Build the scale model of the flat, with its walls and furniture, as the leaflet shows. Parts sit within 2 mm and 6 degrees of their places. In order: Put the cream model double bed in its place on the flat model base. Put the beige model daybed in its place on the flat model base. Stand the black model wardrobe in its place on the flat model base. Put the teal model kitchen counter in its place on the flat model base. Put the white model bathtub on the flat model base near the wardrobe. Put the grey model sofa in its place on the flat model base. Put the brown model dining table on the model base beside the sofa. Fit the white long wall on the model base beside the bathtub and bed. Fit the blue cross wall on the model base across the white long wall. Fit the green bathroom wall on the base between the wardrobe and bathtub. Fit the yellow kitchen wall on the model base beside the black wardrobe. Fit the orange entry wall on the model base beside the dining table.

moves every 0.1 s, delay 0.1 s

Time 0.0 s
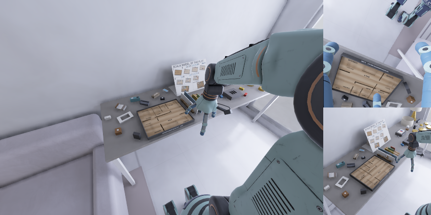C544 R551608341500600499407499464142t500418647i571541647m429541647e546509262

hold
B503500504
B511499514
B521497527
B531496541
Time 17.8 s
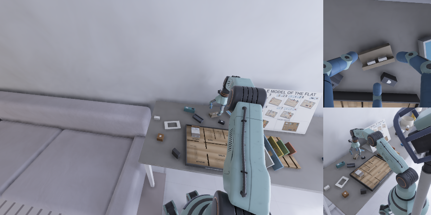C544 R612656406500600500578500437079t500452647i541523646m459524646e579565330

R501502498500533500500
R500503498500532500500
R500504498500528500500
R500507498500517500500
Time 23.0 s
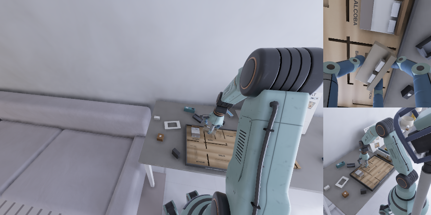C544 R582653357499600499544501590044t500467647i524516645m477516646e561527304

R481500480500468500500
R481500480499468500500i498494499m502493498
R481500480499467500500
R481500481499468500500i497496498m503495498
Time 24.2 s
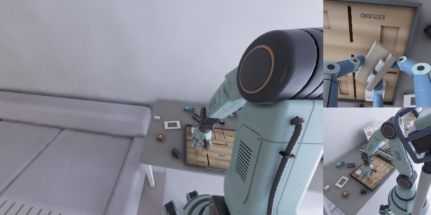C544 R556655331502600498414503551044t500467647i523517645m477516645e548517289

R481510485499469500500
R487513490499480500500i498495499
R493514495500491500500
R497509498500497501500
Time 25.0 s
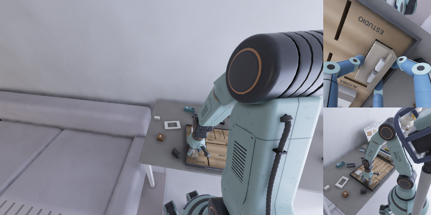C544 R549661326502600499401503514044t500467647i523517645m477516645e545518292

R500505499499501502500
R500505499
R500503500500500501500
R501502501
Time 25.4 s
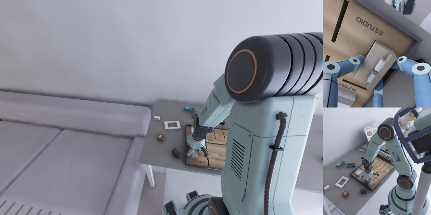C544 R549663325501600498401501515044t500467647i523517645m477516645e545519293

R502502501
hold
R500501500500500499500
R499502500500500497500
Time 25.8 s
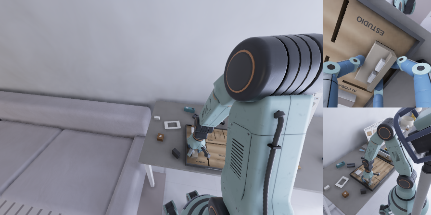C544 R549663325500600498401501515044t500467647i523517645m477517645e546520294

R498503500501500496500
R499502500501500497500
hold
hold
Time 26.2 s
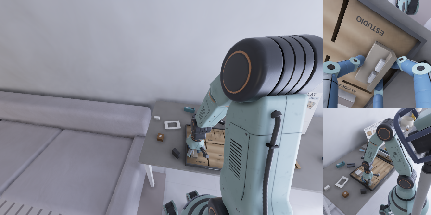C544 R549664325505600499401505515044t500467647i523517645m477517645e544520295

R500500500t500506498i498496499m502496499
Rt500502500i499499500m501499500
Rt500499500i501501500m499501500
Rt500497500i503502500m497502500
R500500499t500495500i505502500m495502500
Rt500495499i508502501m492502501
Rt500497499m493501501
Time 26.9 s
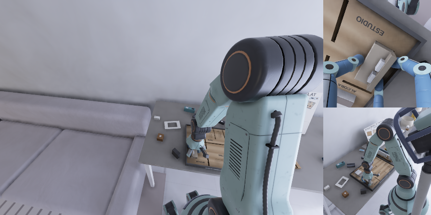C544 R549664325505600499401505515051t500463647i526518645m475519645e544520295

R500497500t500500499m494501501
R500488500t500501500i503500501m495500501
R499479500500501500500
R497474499501504500500m499500500
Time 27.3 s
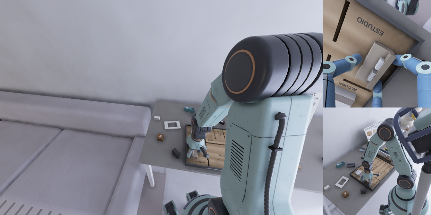C544 R549662325505600498401505515060t500461646i532520646m467519646e544519292

R493475498501508501500
R487482497500514501500
R481489496500518501500
R478494495500519502500
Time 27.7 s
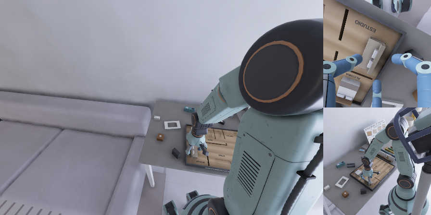C544 R546652324504600499404504527061t500462647i533519647m466519646e544514281

R477496493500519502500
R477499493501518501500
R476500493501519502500
R476502494501519502500
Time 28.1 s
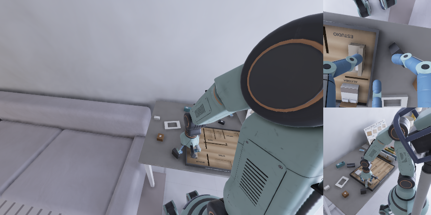C544 R536650322502600499415502553061t500462647i533519647m466519646e542513277

R479504494501517501500
R483508495500512501500
R489510497500507501500
R495507499
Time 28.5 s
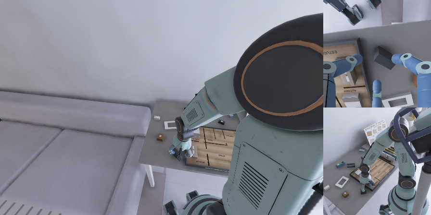C544 R527652319501600500431501572061t500462647i533519647m466519646e540513278

hold
hold
R500501500t500501500i499499500m501500500
R501508500500500501500t500505500i496497500m504498500
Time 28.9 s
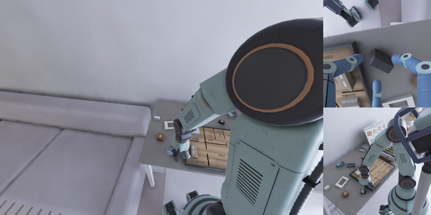C544 R525654319501600500433500574061t500462647i533519647m466519646e539514280

R502515500
R501517500t500505500i496498500m504497500
R500515500t500505500i496498500m504498500
R500509500t500505500i496498500m504498500
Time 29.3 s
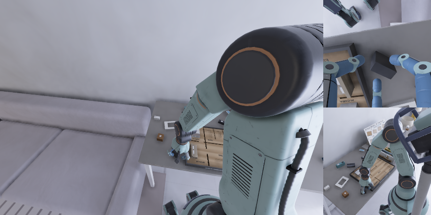C544 R526659319500600500433500574052t500467646i529517646m470517646e537516285

Rt500505500i496498500m504498500
Rt500505500i496498500m504498500
Rt500505500i496498500m504498500
Rt500505500i496498500m504498500
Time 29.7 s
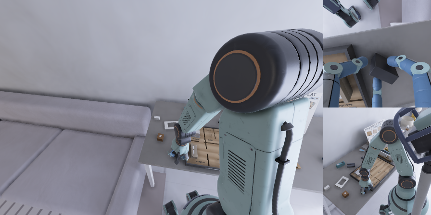C544 R526661319500600500433500574041t500473646i525514646m475515646e536518288

Rt500505500i496498500m504497500
Rt500505500i496498500m504497500
Rt500505500i496497500m504497500
Rt500505500i496497500m504498500
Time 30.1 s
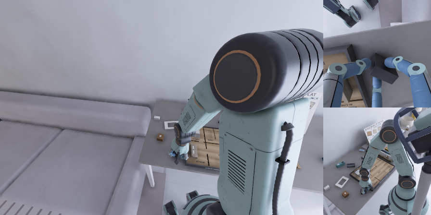C544 R526661319500600500433500574030t500479646i520512647m479512646e536518288

Rt500505500i496497500m504498500
Rt500505500i498499500m504498500
Rt500502499i496498498m503498498
Rt500504497i492496496m508496496
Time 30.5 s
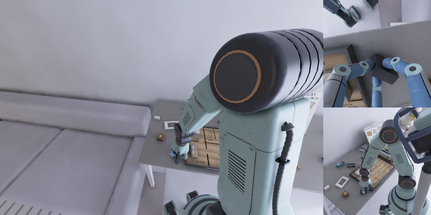C544 R526661319500600500433500574022t500485647i518510647m482510647e536518288

Rt500507496i488494494m511494494
hold
Rt500506497
R500498500
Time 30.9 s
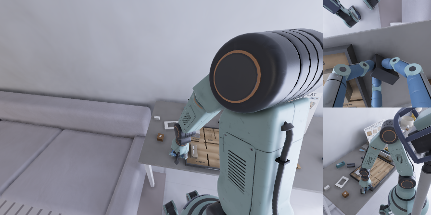C544 R526661319500600500433500574019t500486646i517509646m483509646e536518288

R501490500500501500500m510496495
R503480501500502500500t500505498
R511471504500506500500
R521466508500511500500t500504498i490496495m510496496
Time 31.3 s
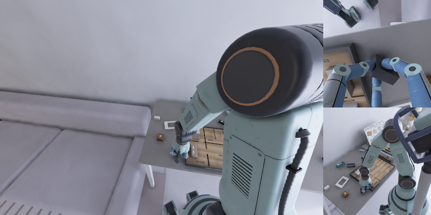C544 R526657319500600500434500575019t500486645i517509646m483509646e538515283

R533470514500514500500
R541478518500515500500
R546486520500515500500i490497496
R549492521501515499500m510497496
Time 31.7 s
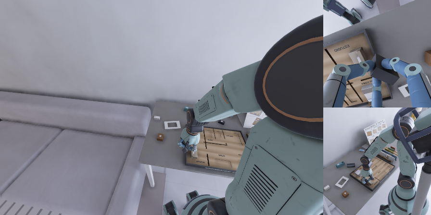C544 R539644325499600500450499586019t500486646i517509646m483509646e544511273

R549497521500514499500
R549499521500514499500
R550500522500515499500
R551501522500515499500
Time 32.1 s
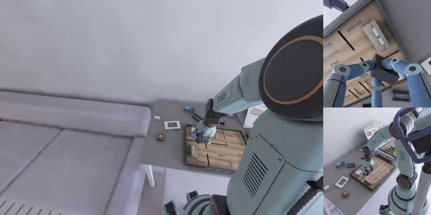C544 R560641334499600501470499595019t500486645i517509646m483509646e549512278

R551503522501515499500
R550504521501515499500
R549507521501515499500
R547512521500515499500
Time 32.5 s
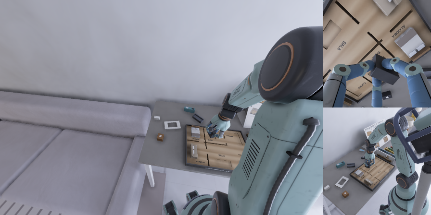C544 R582642344499600502492498600019t500486645i517509646m483509646e556517288

R540519518500513499500
R531524514501511499500
R518524508501508499500
R507520503
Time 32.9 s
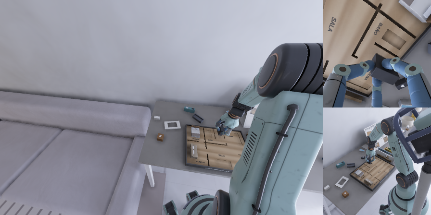C544 R600649351499600502512498599019t500486645i517509646m483509646e567524299

R501511501500501499500
hold
hold
hold
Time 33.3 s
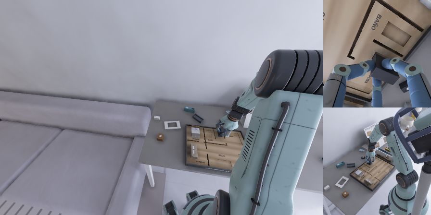C544 R602655352500600502516498599019t500486645i517509646m483509646e569527302

R499503500499500498500
R499505501498499496500i489497495m511497495
R499505501498499497500
R499504501
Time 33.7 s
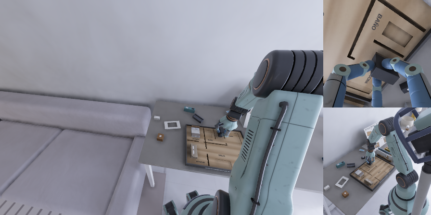C544 R601656352503600500515499599019t500486645i517509646m483510646e568528303

R499502501
R498501502t500503499m510497496
R499501501
R500502500
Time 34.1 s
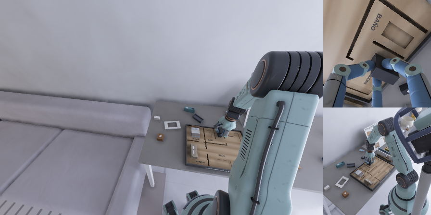C544 R601657353504600500515500599019t500486645i517509646m483510646e568528305

R502502498502500503500
R503502497504500505500
R503502498504500504500m511497495
hold
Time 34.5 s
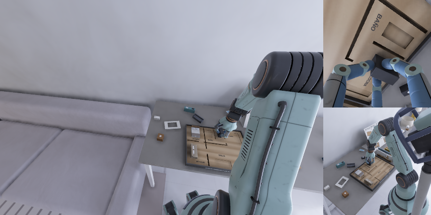C544 R601658352500600502515498599019t500486646i516509646m483509646e570528304

hold
R500500500t500502499i492498497m508498497
Rt500501500i497499499m503499499
Rt500499500i501500500m499501500
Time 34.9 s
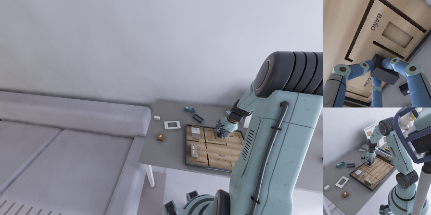C544 R602658352499600504515496599020t500486646i517509646m483510646e570528304

Rt500497500i503502500m497502500
Rt500495500i504503500m496502500
Rt500492500i505503500m495503500
Ri502502500m498501500
R500497500t500490500i505503500m495503500
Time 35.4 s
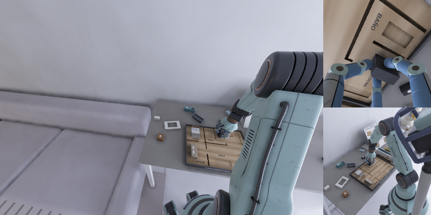C544 R602658352499600504515496599030t500480646i521512646m479512646e570528304

R500489500t500483501i512507501m488507501
R498480503499501500500
R493476512i508505500
R487478523500502500500
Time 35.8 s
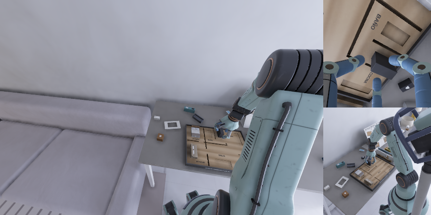C544 R601653353499600504516497599056t500463647i531518647m469517647e569526302

R480485534500503500500
R476492542499503500500
R475496544499503500500
R475498544500502500500
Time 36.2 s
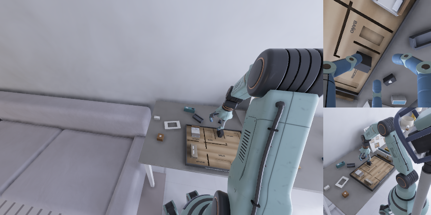C544 R593646366499600502519498598062t500461647i534520647m466519647e564528305

R475499543500502500500
R475500544500503500500
R475501543500503501500
R475501543500503501500
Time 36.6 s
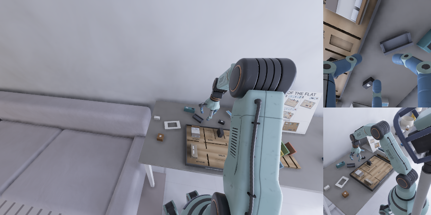C544 R582645386500600501523499597063t500461647i534520647m466519647e561536314

R475502544500503500500
R475504544500503500500
R475508543500503500500
R477512540500503500500
